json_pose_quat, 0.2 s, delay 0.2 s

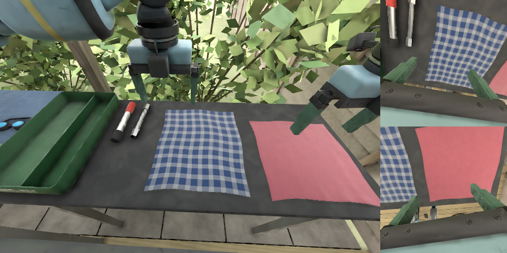R 424 -266 1001, 1 3 -100, 12 -99 -3, 110. L 494 71 1010, 0 0 -100, 0 -100 0, 110. Base. Head 3 49. Camera 219 4 1220, 66 3 -75, 5 -100 0
{"right": {"position": [0.424, -0.266, 1.001], "rotation": [0.013, -0.998, -0.059, -0.008], "gripper": 0.110}, "left": {"position": [0.494, 0.071, 1.010], "rotation": [0.000, -1.000, -0.001, 0.000], "gripper": 0.110}, "base": [0.000, 0.000, 0.000], "head": [0.049, 0.850]}

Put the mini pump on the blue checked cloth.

{"right": {"position": [0.424, -0.263, 1.006], "rotation": [0.002, -1.000, -0.009, -0.004]}, "head": [0.048, 0.849]}
